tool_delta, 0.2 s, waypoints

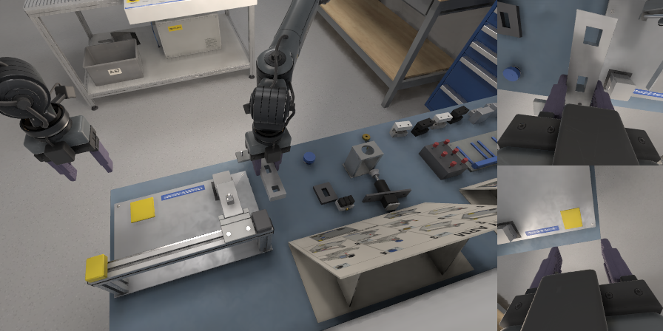R -344 455 316, 1 100 0, -96 1 -28, 63. L 35 560 389, 0 100 0, -96 0 -28, 40. Base. Camera 1500, -1 82 57, 100 2 0

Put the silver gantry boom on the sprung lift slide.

R500500500500500500501 L501521457500500500490 B500500500
